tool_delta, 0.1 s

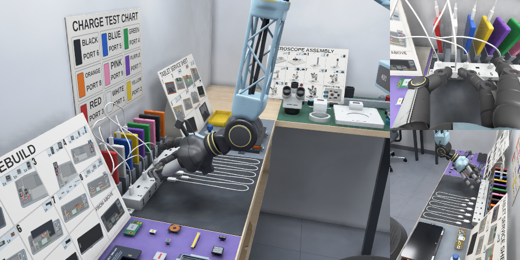R -100 476 933, -81 52 28, 31 -3 95, 9, tips 0 -18 175, 30 95 176, 0 15 177, -30 94 176. Base. Camera 574, 0 36 93, 100 -1 0

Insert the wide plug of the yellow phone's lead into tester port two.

R504496512499518501491t500523489i500500500m500464480r500500500 B500500500
